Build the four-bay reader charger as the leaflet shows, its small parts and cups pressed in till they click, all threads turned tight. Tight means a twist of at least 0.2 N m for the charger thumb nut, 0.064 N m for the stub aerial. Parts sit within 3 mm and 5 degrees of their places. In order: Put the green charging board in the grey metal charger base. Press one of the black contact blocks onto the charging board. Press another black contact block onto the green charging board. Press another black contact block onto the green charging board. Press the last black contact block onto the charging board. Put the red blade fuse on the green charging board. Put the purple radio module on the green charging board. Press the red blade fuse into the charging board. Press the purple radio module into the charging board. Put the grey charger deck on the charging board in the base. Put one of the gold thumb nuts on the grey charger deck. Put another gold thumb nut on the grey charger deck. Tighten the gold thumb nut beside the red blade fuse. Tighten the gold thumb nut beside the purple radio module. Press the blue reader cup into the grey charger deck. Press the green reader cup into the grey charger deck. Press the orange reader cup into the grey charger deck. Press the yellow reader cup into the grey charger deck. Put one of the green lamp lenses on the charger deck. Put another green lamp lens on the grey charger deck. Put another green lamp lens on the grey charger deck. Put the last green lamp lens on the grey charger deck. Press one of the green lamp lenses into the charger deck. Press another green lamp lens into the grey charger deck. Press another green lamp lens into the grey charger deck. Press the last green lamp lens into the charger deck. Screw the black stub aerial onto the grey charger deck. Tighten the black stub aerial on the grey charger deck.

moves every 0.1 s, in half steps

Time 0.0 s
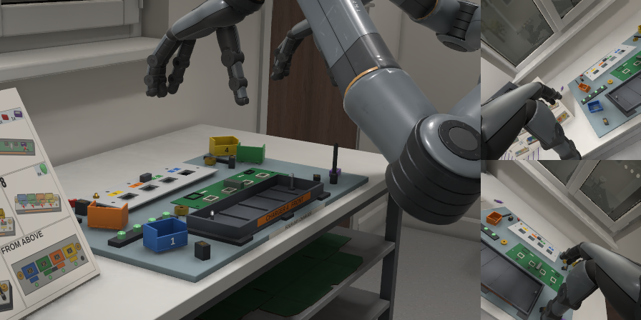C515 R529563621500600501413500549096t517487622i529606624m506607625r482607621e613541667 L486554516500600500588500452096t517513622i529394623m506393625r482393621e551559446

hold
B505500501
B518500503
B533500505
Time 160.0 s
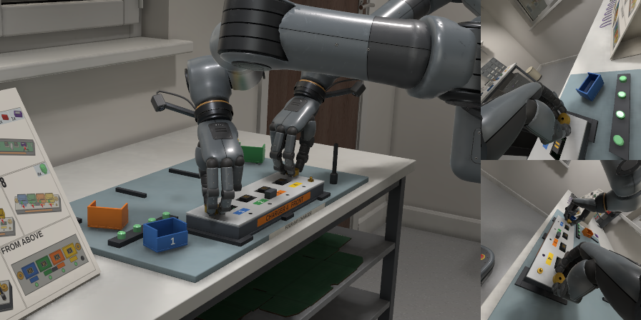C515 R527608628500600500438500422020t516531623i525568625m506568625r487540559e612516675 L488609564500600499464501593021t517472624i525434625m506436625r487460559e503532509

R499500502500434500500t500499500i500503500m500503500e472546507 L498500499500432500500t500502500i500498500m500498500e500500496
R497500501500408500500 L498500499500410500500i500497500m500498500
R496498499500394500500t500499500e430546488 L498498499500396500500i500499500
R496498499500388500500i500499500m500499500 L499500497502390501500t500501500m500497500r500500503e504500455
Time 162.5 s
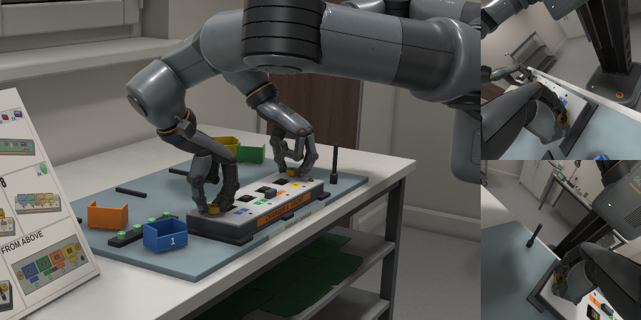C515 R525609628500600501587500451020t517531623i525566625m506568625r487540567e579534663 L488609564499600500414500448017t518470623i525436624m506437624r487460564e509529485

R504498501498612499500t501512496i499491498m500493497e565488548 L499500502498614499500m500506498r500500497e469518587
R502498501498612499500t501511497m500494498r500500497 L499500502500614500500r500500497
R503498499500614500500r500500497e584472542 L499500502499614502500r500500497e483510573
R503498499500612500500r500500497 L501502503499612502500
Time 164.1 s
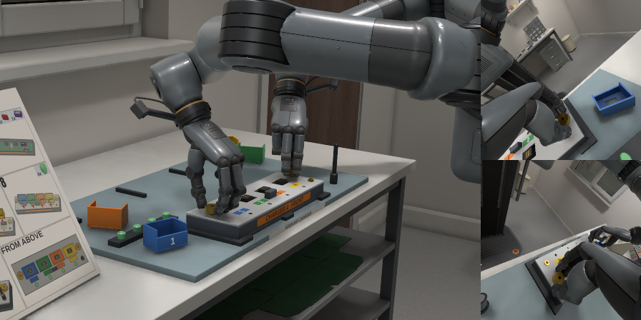C515 R526608628500600500498500400025t516529623i526570625m506570624r487540559e601528675 L488609564499600499414500551026t517475624i525432625m506433625r487459558e503533505

R498500499500386500500m500499500 L499498497500388500500r500501506
R498500499500386500500m500497500e412524454 L501498498500386500500
R499502497503386499500t500499500r500500501 L501500498502386501500r500500505
R497500497502386501500t500498500m500499500r500500502e430508448 L501500496502386501500e536476411
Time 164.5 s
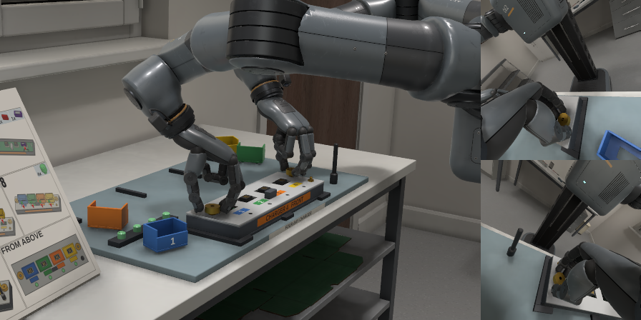C515 R525609628500600499574500433024t516528623i526569625m506569624r487540560e583533667 L488609564499600498405499469027t517475624i525432625m506432625r487460564e507531490

R497500497502386501500 L501498496502388501500
R499500497502386501500e457500460 L503498499502388501500
R499500497502402501500 L504498501502402501500
R499500497502424501500i500498499m500499500r500500505 L502498501502424501500t499499500i500501500m500501500r500500501
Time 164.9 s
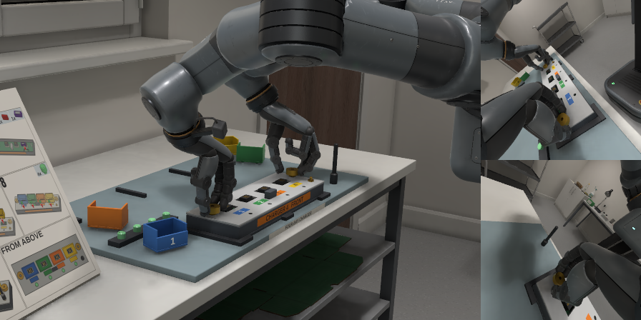C515 R525608627500600499600500508026t516527623i526569625m506569625r487540561e574534658 L488609563500600498457498410027t517475624i525432625m506432625r487460566e516525474

R501502498502454501500t500504500m500499500e490490488 L502500501502454501500t499495500i500505500m500505500
R500502500502482501500i500499500m500499500r500500504 L502502501m500505500
R499500502502514501500i500501500m500501500 L500502500502516501500t500495500i499505500m500505500
R499500502500546500500t500503500m500500499 L500500500500544500500t501499500i500501500m500501500e480506525
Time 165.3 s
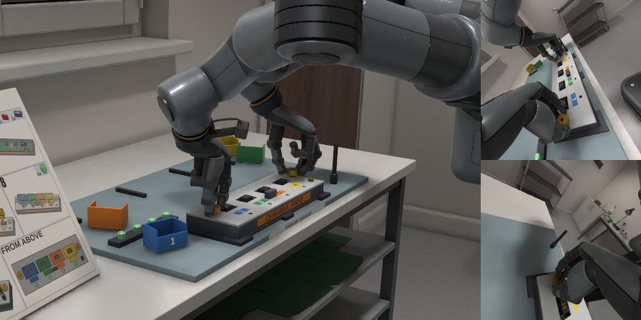C515 R525609627500600500597500524022t516530623i525568625m506569625r487540566e573533657 L488609563500600500472499404020t516471624i525435625m506436625r487460567e518524471

R500502504500576500500t500503500m500499500 L497502501500574500500t501495499i500504499m500503499r500500499
R500502504501598498500m500500501 L497502501500598500500t501491497i500506498m500504498r500500497
R503500503499610497500t501500500m500500501e538500536 L499502502500610500500t500490497m500505498e453526580
R504500501498612499500t502505499i500497500m500498499r500500499 L499500502500614500500t500490497i499507498m500505498r500500497
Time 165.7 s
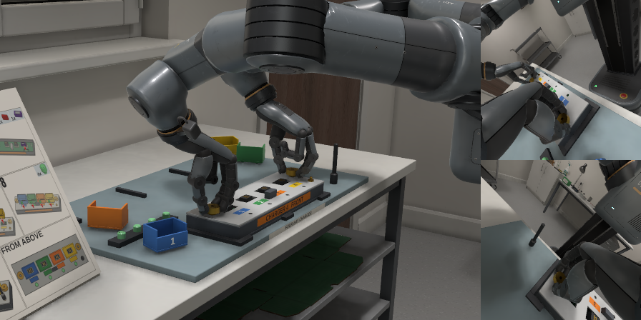C515 R525609628500600500590500457021t516531623i526569624m506569625r487540566e578534663 L488609564500600500418500443017t518470623i525436625m506437624r487460565e510529484

R506498502500612500500t502510497i500495499m500495498r500500497e565488548 L499500502497614501500t500489497m500505498r500500497e464520591
R506498502500614500500t501511497i500494499m500494498 L501500503497614501500r500500497
R504498500498614499500t501511496i500494498r500500497e585476547 L501500503499612502500r500500497e482512577
R505498498497614501500t502511497m500495498r500500497 L501502503499614502500t499489497r500500497
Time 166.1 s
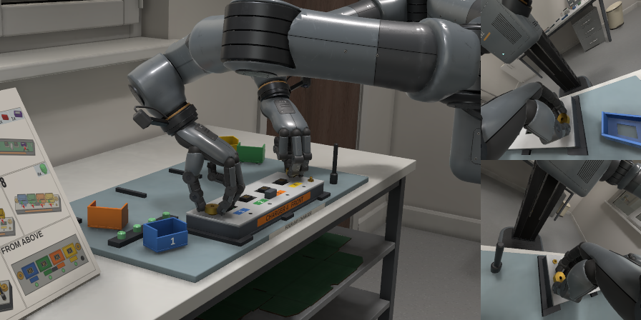C515 R526609628501600501526500404017t516533623i525567624m506567624r487540563e594531673 L488609564500600500403500525017t518470623i525436625m506437624r487460561e504533501

R505498498499610502500i500494499r500500497e586460528 L501500503499610502500e493500553
R503498497500604500500r500500497 L501500503497606501500r500499498
R503498497500594500500r500500497 L501502503499596502500e499492525
R503498497500578500500 L501502503499580502500
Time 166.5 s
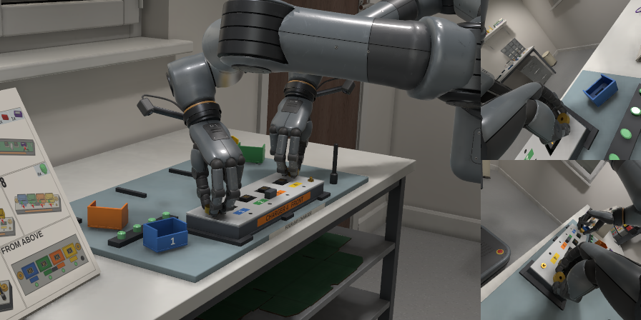C515 R526609628501600501451501413017t517533623i525567624m506567624r487540559e610521677 L488609564500600500449500586017t517470623i525436625m506437624r487459558e503532509

R501498496497552501500t501505498i500497499m500498499e519458490 L502500501499552502500t500494499i500504499m500502499
R499496497497522501500t500499500i500499500m500499500r500500502 L502500501499524502500t501500500i500501500m500501500r500501501
R498496499500492500500i500501500m500501500r500500502 L500498500499492502500t500501500i500499500m500499500
R499498502502462501500t501499500i500502500m500502500 L500498500502462501500t500502500i500498500m500498500
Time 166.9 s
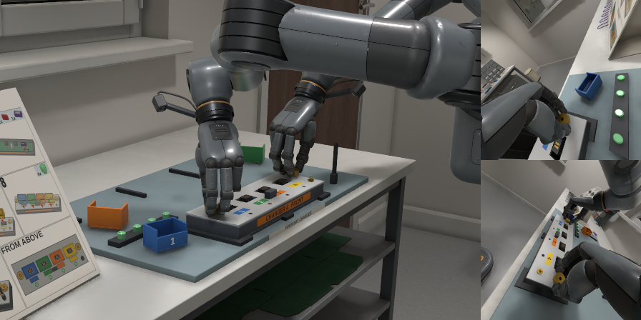C515 R526609628500600500434500425020t516531623i525567625m506567624r487540560e612517676 L488609564500600499467501595019t518471624i525435625m506436625r487460559e503532510

R499500502502432501500t500499500i500503500m500503500 L499500502502432501500t499502500i500498500m500498500e500502496
R497500501500408500500t500499500 L497500501500410500500t500502500i500498500m500497500
R496500500498394499500e428546488 L498500499500396500500i500498500
R496500500498390499500i500499500m500499500 L499500497500390500500
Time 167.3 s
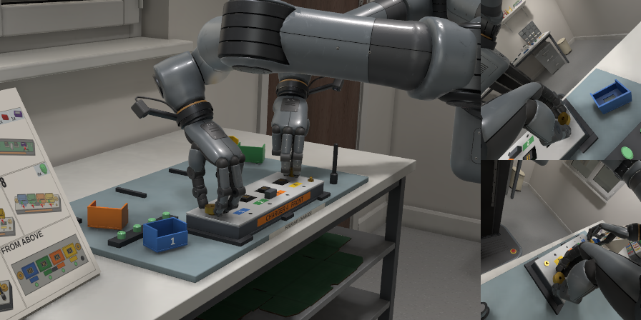C515 R526609628500600500492500400024t517530623i526570625m506570624r487540560e602527676 L488609565500600499418500557025t517474624i525432625m506433625r487460559e503533506

R496498499500388500500t500496500i500498500m500498500r500500502e411532464 L500498496500388500500m500499500r500500502e508492443
R496500499500386500500r500500504 L500500496500386500500t500501500m500499500r500500504
R496500499502386501500t500496500r500500505e416518449 L501498498502386501500r500500505e524480419
R496502499502386501500 L501500498502386501500r500500505
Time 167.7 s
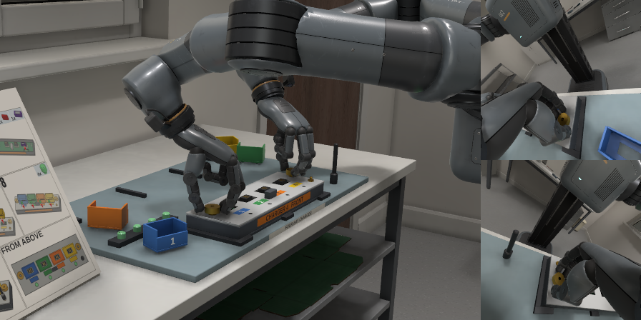C515 R525609628500600498570499429026t516526623i525569625m506568624r487540564e584533667 L488609564499600499403499475026t517474623i526431625m506432625r487460563e506531492

R496500499504386501500r500500502e440502450 L501498496502386501500
R498502499504386501500 L503500497502388501500
R498500499504396501500e468494466 L503498499502398501500r500500501e546470430
R498500499504416501500 L504498500502418501500
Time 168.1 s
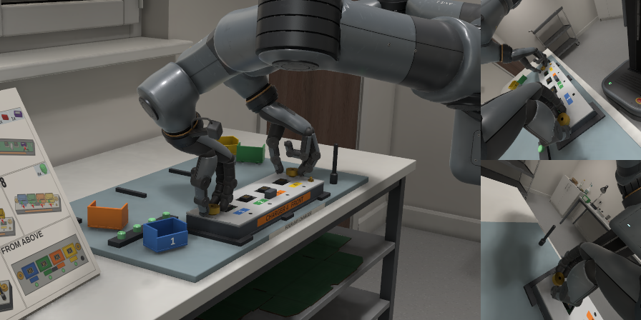C515 R525609627500600498600500503027t516525623i526569625m506568624r487540566e574534659 L488609563500600499453499412027t517474623i526431625m506432625r487460566e515525475

R497500501504442501500t500504500m500496500r500500501 L504500501502444501500t500495500i499507499m500505500
R497502501502474501500m500501500 L502502501502474501500
R497502501500506500500t500504500m500501500 L500502500500506500500i499506500m500505500
R499502502500536500500t500504500 L500502500500536500500t500501500i500500499m500505500
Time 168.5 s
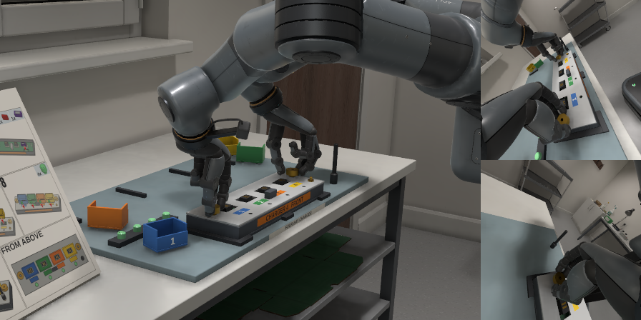C515 R525609627500600499597500526023t517529623i525569625m506569624r487540567e573534657 L488609563500600499474499403020t517472624i525435625m506436625r487460566e518524471

R500502504500566500500e509498510 L497502501500566500500t500496499i500503499m500502499
R500502504500592500500t500503500 L497502501500592500500t500491497i500505498m500503498r500499498e459520559
R501500503501608498500t500501500 L500502500500608500500t501487497i499507499m500503498r500500497
R503498503501612498500t501503499i500497499m500498499r500500499 L499500502500614500500t501487497i499508498m500504498r500500497e458524583
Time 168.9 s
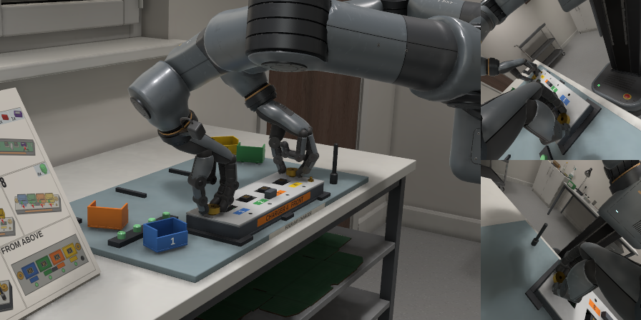C515 R525609628500600500593500463021t516532624i526569625m506569625r487540567e577534662 L488609564500600500422500438017t517470623i525435625m506438624r487460565e510529482

R506498502500612500500t501508498i500495499m500496499r500500497 L501500503498614499500t501488497r500500497
R506498500500614500500t502511497i499493499m500494498e575484552 L501500503497614501500r500500497e471520588
R506498500498614499500t501508498i500495499m500495499r500500497 L501500503499614502500r500500497
R504498500497612501500t501509497r500500497e587472541 L499500502499612502500e487506568
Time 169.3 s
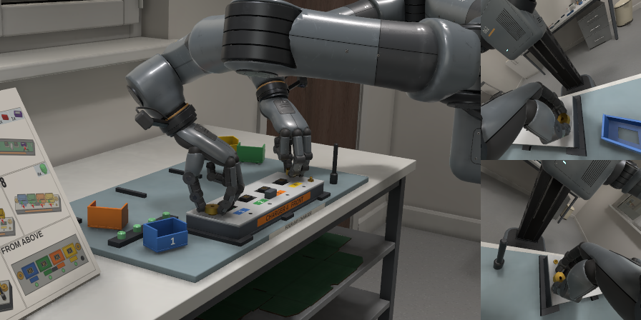C515 R526609628501600501533500405018t517533623i525567624m506567624r487540564e593531672 L488609564500600500402500519017t517470623i525436625m506438624r487460561e504533500

R505498498500610500500t501510497i500495499r500500497 L499502502499612502500r500499497
R503498497500606500500t502511497i500494499m500495499r500500497e577456518 L501502503499608502500e497496542
R501500496500598500500r500500497 L502500501499600502500
R501500496499582502500 L502500501499582502500t500489497r500499499
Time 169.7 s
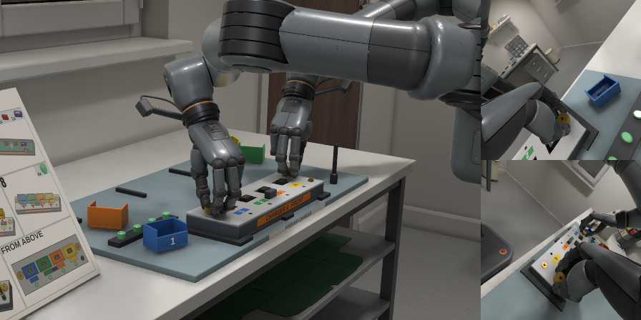C515 R526609628501600501455501411017t516533623i525567625m506567624r487540560e609522677 L488609564500600500445501584017t518470623i525435625m506438624r487459558e503533509

R501500496499562502500m500495498r500501498e524454492 L500502500499562502500
R501498498497532501500 L499502502499532502500
hold
Rt502512496r500501499 L500500500502502501500
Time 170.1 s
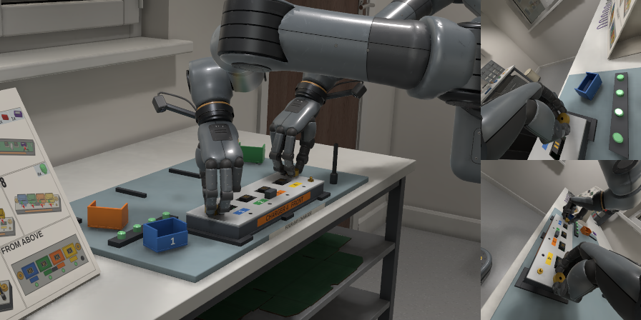C515 R527609628500600499432499427017t516533623i525566625m506567624r487541558e612516676 L488609564500600499471501596017t517470623i525435625m506438624r487458557e503532510

L500500500
hold
Rt501508498i500497499m500497499 Lt500493498i500505498m500503499r500499499
R499498497t500502500i500499500m500499500 Lt500498500i500501500m500501500r500500499
R498498499500492500500t500499500i500501500m500501500 L500498500500492500500t500501500i500499500m500499500r500501500
